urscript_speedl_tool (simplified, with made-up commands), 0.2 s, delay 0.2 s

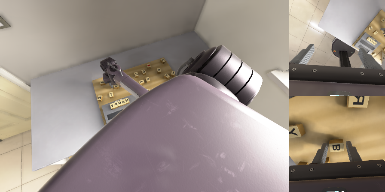R -190 722 437, 0 100 0, 98 0 19, 46. L -499 217 102, 0 100 0, 64 0 77, 110. Base. Head -50 64. Camera 759, 0 90 44, 100 0 0

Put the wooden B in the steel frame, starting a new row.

right: speedl(in_tool([0.000, 0.000, 0.000, 0.00, 0.00, 0.00]), a=5)
right: rq_move(209)
left: speedl(in_tool([0.000, 0.000, 0.000, 0.00, 0.00, 0.00]), a=5)
left: rq_move(0)
set_base([0.000, 0.000, 0.00])
set_head([0.00, 0.00])
